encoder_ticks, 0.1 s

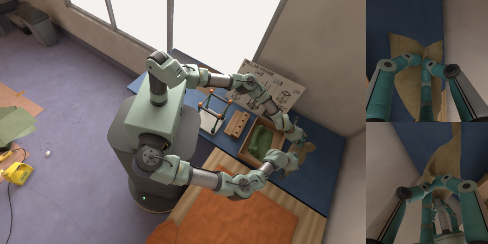R joints 74 2 -91 53 -156 44 115, 769 60 930, 75 28 -59, -51 82 -26, 9, tips 0 4 144, 15 9 145, -14 8 144. L joints 84 20 -114 52 52 -33 -88, 821 210 932, 81 -1 -59, 58 17 79, 7, tips 0 -1 146, 14 -10 145, -14 -10 145. Torso joints 408. Base. Camera 173 -427 1875, -5 53 -85, 97 21 7
2891,2076,1015,2649,270,2547,3361,9,0,4,144,15,9,145,-14,8,144,3004,2278,749,2643,2642,1673,1049,7,0,-1,146,14,-10,145,-14,-10,145,408,0,0,2048

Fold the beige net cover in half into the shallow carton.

2894,2082,1001,2709,295,2613,3351,7,0,6,143,11,6,143,-13,7,143,3020,2325,736,2741,2683,1613,1061,4,0,-7,143,9,-5,142,-11,-6,143,408,0,0,2048
